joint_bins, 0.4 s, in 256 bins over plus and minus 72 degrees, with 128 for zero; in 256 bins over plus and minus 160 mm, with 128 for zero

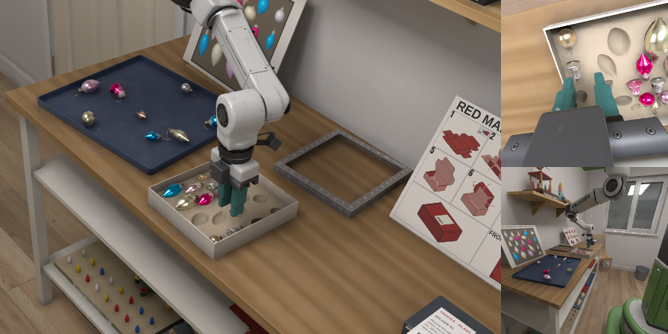R joints 10 73 113 86 -73 -67 77, 573 -380 84, 0 0 -100, 1 100 0, 28. Torso joints 549. Base. Camera -292 -1285 1087, 57 57 -59, 74 -66 9

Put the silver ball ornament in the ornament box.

102 133 134 144 130 130 113 91 128 128 128 128
